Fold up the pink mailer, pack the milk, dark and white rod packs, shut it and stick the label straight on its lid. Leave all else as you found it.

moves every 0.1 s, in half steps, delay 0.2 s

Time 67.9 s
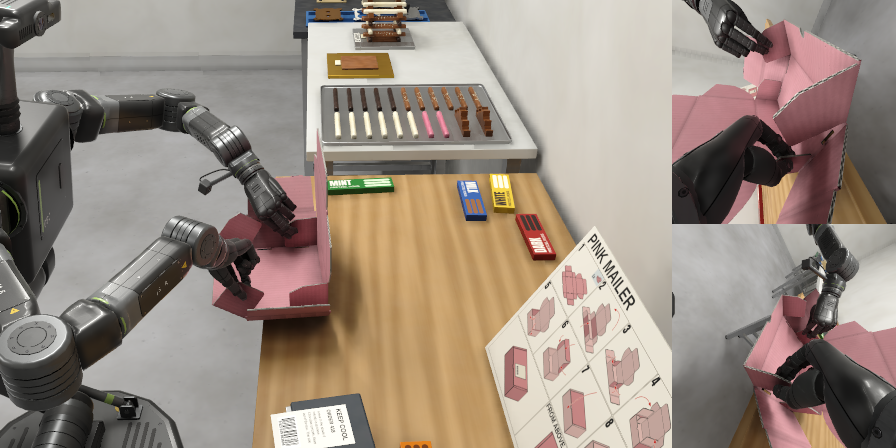C532 R455704517538593503498497600000t515538624i524551626m506553625r490540565l478539559e403662424 L473710577562578507482506598000t514461623i524450626m506448624r490457556l478458551e398677662

R538506509500500509500t505534481i494480490m500484490r500500497l501501497
R542510506500500513500i495483492r500500497
R540518505498500517500r500500497l500500498
R539526503498500517500t506534482r500500497l500500498e531504530
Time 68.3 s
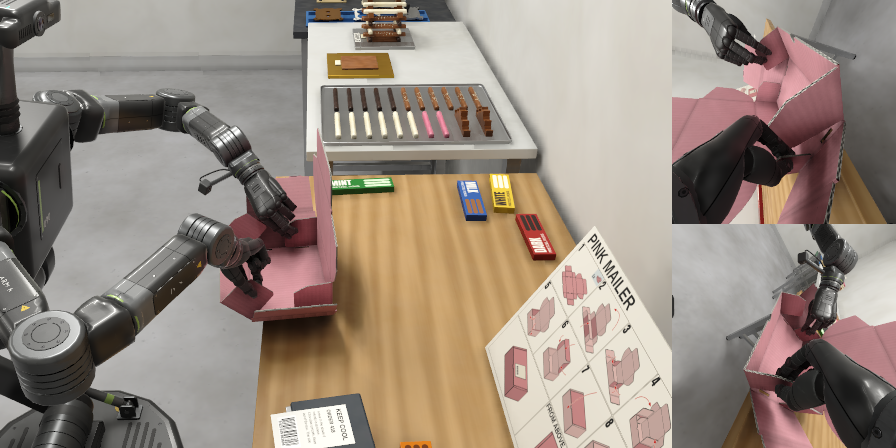C532 R461705518532595503498497600000t514539623i524549625m506553625r490540561l479540555e408663428 L473710577562578507482506598000t514461623i524450626m506448624r490457556l478458551e398677662

R536534501497500519500
R530538500498500517500t507533483i494482491m498482489r500501497l500501498
R519534499498500512500
R507528495
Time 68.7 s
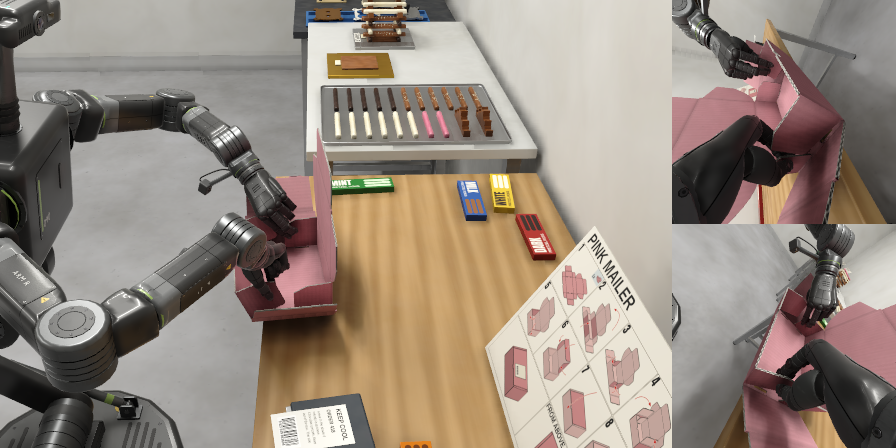C532 R468709520520598503498498600000t512540623i524549625m507553625r491540558l479540553e414663434 L473711577562578507482506598000t514461623i524450626m506448624r490457556l478458551e398677662

R499522493t511533483m499482489r499501499l500501499
R497520494
R495518493
Rt512533483i495481490r500502499l500500499
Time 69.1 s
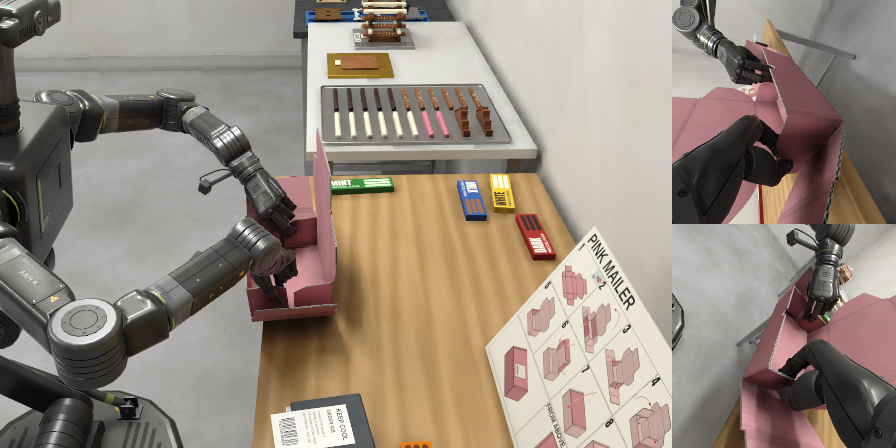C532 R470711519518598503498498600000t511540623i523549625m506553625r490541557l478541552e415665435 L473711577562578506482506598000t514461623i524450626m506448624r490457556l478458551e398677662

Lt515464479i492527484
hold
hold
R500514496497502501500 L512504499499502502500
R507514495497504501500t513533483 L525504500500506500500
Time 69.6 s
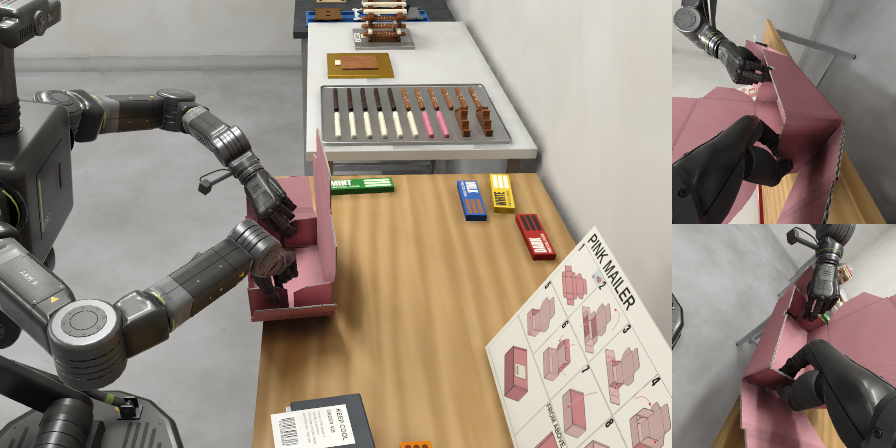C532 R470711519519598503499498600000t511540623i523549625m507553625r490543556l478541551e415665435 L473711577562578506483506598000t514461623i523450626m506448624r490457556l478458551e398677662

R517514498497506501500 L540504501502508501500
R524512497500508500500 L546506502502508501500
R530510500500510500500 L553506503501508503500
R530508500498510499500 L552506505499510502500
